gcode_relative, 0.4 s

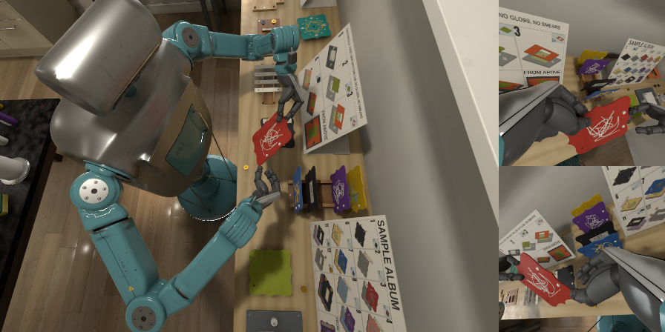R 412 -26 1067, -41 85 -32, 74 11 -66, 20, tips 15 29 124, 21 65 126, 4 64 125. L 412 145 1093, -20 -87 -45, -75 -16 64, 0, tips 14 -40 123, 21 -50 125, 2 -51 124. Base. Camera 472 -216 1718, -16 28 -95, 94 32 -6

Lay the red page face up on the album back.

T1 G91 G1 X-16.3 Y27.0 Z-9.6 A0.2 B0.3 C-0.9 S10.0
T1 M100 (thumb) 0.0 3.2 -0.3
T1 M100 (index) 0.0 -7.7 -1.2
T1 M100 (middle) 0.0 -5.0 0.0
